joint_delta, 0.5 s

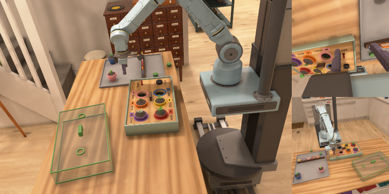R joints 5 32 14 97 -25 57 -1, 589 36 137, 4 0 -100, -3 -100 0, 68. Torso joints 468. Base. Camera 433 1175 760, 5 -82 -57, -99 2 -11

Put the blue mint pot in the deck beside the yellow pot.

R606558489415499516366500 B500500500
